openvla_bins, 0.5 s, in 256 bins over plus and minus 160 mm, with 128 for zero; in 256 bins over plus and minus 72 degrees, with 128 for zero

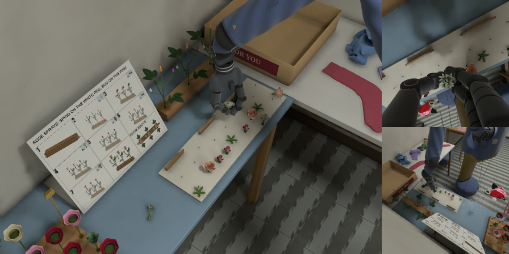R 136 -65 1429, 15 68 72, 92 -37 15, 0, tips 0 -11 176, 15 9 178, -15 5 178. Base. Camera 1183, 0 -62 -78

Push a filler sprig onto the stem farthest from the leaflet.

122 41 109 129 148 151 0 128 128 128 128 128 128 128 128 128 128 128 128
